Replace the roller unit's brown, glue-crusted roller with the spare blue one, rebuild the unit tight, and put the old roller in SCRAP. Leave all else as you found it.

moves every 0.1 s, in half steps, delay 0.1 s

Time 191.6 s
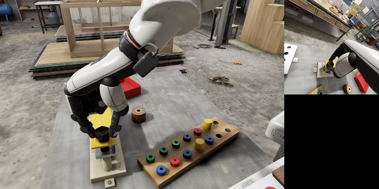C531 R477569330499600499403499526011t514541675i524584678m509564589r486561579l469559572e606475356

Rt519538486
hold
hold
hold
R504498501500530500500t518539486i505464484
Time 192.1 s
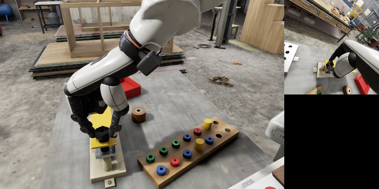C531 R477569330499600499402499518012t516541676i524584678m509564589r486561579l469559572e606475357

R504498501500560500500
R504498501500572500500t520538486
R504498501502572500500
R504498501502572498500t523539485
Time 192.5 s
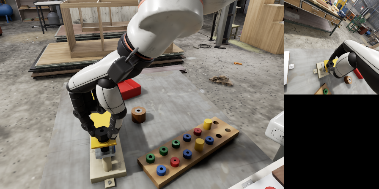C531 R477569330498600499417499555011t514542675i525584678m509564589r486561579l469559572e601479351

R502498502500500500500
Rt526539485
hold
hold
